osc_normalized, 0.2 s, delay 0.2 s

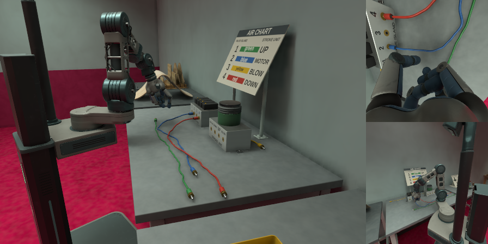R 469 -17 94, 32 -14 -94, -39 88 -27, 13, tips 0 -34 158, -16 0 128, 0 -2 148, 23 0 97. Base. Camera -270 -1094 420, 60 74 -31, 77 -63 -1

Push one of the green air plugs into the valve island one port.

[-0.085, 0.055, -0.060, -0.045, -0.044, 0.229, 0.87, 0.000, 0.000, 0.000, 0.000, 0.000, 0.000, 0.000, 0.000, 0.000, 0.000, 0.000, 0.000, 0.000, 0.000, 0.000]
